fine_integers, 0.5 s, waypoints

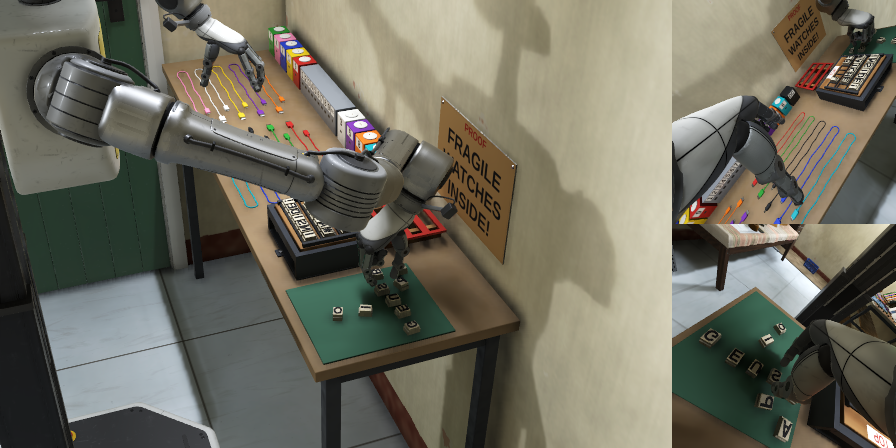R 579 -177 41, 7 0 -100, -100 -5 -7, 15, tips 15 28 134, 17 73 135, 7 47 80, -11 44 71. L 425 359 238, 0 0 -100, -91 42 0, 104, tips 9 10 133, 25 -112 135, 6 -113 135, -11 -113 131. Base. Camera 38 -1388 1048, 29 78 -56, 94 -34 0
57936,-17680,4139,-22417,21263,-760,1532,1491,2844,13428,1670,7309,13527,680,4683,8012,-1060,4360,7090,42467,35932,23767,16919,-26461,47,10370,877,992,13309,2490,-11245,13485,649,-11258,13531,-1137,-11320,13131,0,0,0

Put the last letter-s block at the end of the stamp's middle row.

57679,-17270,1731,-22245,21471,-767,1553,1538,2884,13435,1655,7299,13522,671,4718,8006,-1058,4360,7100,42465,35930,23775,16926,-26468,26,10370,877,992,13309,2492,-11246,13485,649,-11256,13531,-1138,-11320,13131,16,26,4
